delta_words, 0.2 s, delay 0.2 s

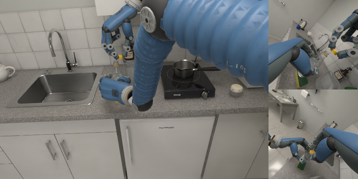R -95 335 838, -2 100 -1, -97 -2 -24, 20, tips 26 49 198, 42 92 200, 11 96 200, -19 69 90. L -126 479 844, 4 27 96, 100 0 -4, 56, tips 26 -30 198, 37 -111 200, 7 -113 199, -22 -109 193. Camera 648, -3 55 83, 100 6 0

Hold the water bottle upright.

R near 1 tipaway 0 close 15t501512497i499496499m500494498r500500500 L right 29 up 2 near 16 tipaway 1 cw 1 close 15t503478496i500512498m500505499r500502499
